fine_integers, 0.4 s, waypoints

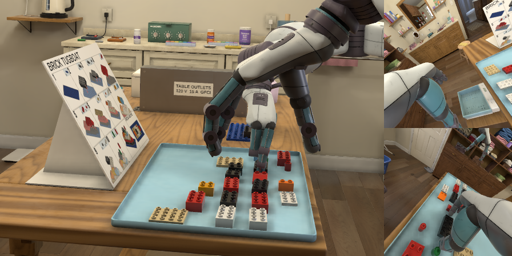R 658 6 31, 0 1 -100, -12 99 1, 46, tips 21 13 153, 21 103 155, 9 55 93. L 582 543 215, 0 0 -100, -94 -33 0, 119, tips 22 14 152, 30 -130 154, 6 -130 154. Base. Camera 458 1436 438, 24 -94 -23, -97 -26 4
65841,644,3087,1863,-31336,-190,4555,2118,1298,15294,2121,10316,15453,888,5471,9294,58204,54251,21506,25586,-18167,-12,11900,2155,1358,15193,2990,-12960,15359,580,-13013,15447,0,0,0

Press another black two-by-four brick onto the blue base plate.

65862,637,3126,1860,-31348,-192,3620,2118,1998,15294,2121,9866,15453,889,5472,9306,58208,54251,21502,25586,-18168,-11,11900,2156,1358,15193,2991,-12959,15360,582,-13012,15448,-2,7,0
